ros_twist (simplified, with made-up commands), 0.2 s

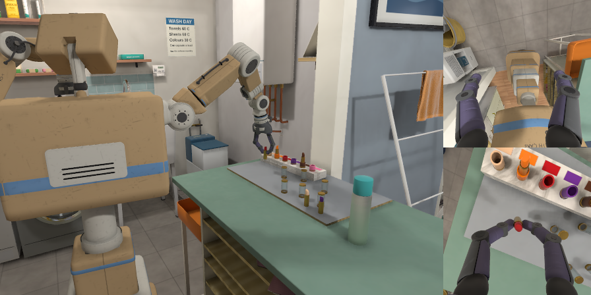R 217 -710 101, 13 -21 -97, -86 -52 0, 10, tips 0 -12 145, 0 15 146. L 404 70 285, 0 0 -100, 0 -100 0, 126, tips 0 75 146, 0 -74 147. Base. Camera -961 -63 501, 90 -34 -27, -36 -93 -2

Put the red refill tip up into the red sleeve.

right_twist: {linear: {x: -0.016, y: -0.212, z: 0.064}, angular: {x: -0.01, y: 0.01, z: 0.10}}
right_gripper: {position: 0.000}
right_thumb: {thumb_x: 0.000, thumb_y: 0.000, thumb_z: 0.000}
right_index: {index_x: 0.000, index_y: 0.000, index_z: 0.000}
left_twist: {linear: {x: 0.000, y: 0.000, z: 0.000}, angular: {x: 0.00, y: 0.00, z: 0.00}}
left_gripper: {position: 0.126}
left_thumb: {thumb_x: 0.000, thumb_y: 0.000, thumb_z: 0.000}
left_index: {index_x: 0.000, index_y: 0.000, index_z: 0.000}
cmd_vel: {linear: {x: 0.000, y: 0.000}, angular: {z: 0.00}}
